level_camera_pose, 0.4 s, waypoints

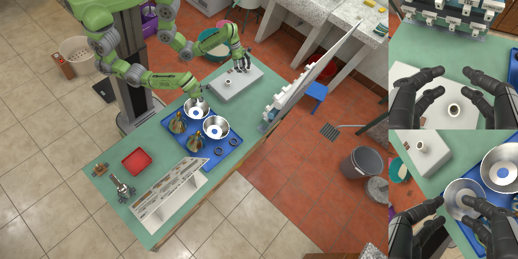R 119 1113 811, 31 88 35, 13 33 -94, 26, tips 18 -21 147, 18 21 147, -18 21 147, -18 -21 147. L 405 1108 1022, 51 79 -33, -52 -2 -86, 26, tips 18 21 146, 18 -21 147, -18 -21 147, -18 21 147. Base. Camera 1356, 8 88 47, 100 -9 0
R530778453531588535513533406026t500500500i500500500m500500500r500500500 L601777506551579467448498414026t500500500i500500500m500500500r500500500 B500500500

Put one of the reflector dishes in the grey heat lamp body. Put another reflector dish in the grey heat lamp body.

R528805436518588544500545411026r500499500 L591796474516580442423474442026t500499500r500501500
